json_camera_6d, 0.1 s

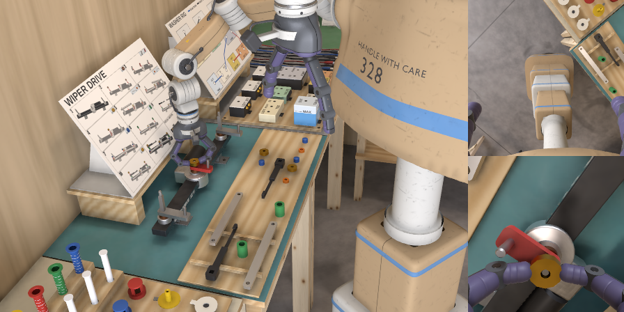R -112 24 1537, 7 84 54, -97 19 -16, 23, tips 0 -20 130, 0 19 130. L 96 -77 828, 7 84 54, -54 -42 73, 126, tips 0 75 146, 0 -74 147. Base. Camera 915, -7 -84 -54
{"right": {"position": [-0.112, 0.024, 1.537], "rotation": [0.242, 0.514, -0.823, -0.968, 0.191, -0.165], "gripper": 0.023, "thumb": [0.000, -0.020, 0.130], "index": [0.000, 0.019, 0.130]}, "left": {"position": [0.096, -0.077, 0.828], "rotation": [-0.842, 0.341, -0.419, -0.535, -0.423, 0.731], "gripper": 0.126, "thumb": [0.000, 0.075, 0.146], "index": [0.000, -0.074, 0.147]}, "base": [0.000, 0.000, 0.000]}

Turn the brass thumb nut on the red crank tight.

{"right": {"position": [-0.111, 0.025, 1.536], "rotation": [0.181, 0.523, -0.833, -0.981, 0.160, -0.113], "gripper": 0.024, "thumb": [0.000, -0.022, 0.130], "index": [0.000, 0.021, 0.130]}, "left": {"position": [0.096, -0.077, 0.828], "rotation": [-0.842, 0.340, -0.419, -0.535, -0.424, 0.731], "gripper": 0.126, "thumb": [0.000, 0.075, 0.146], "index": [0.000, -0.074, 0.147]}, "base": [0.000, 0.000, 0.000]}
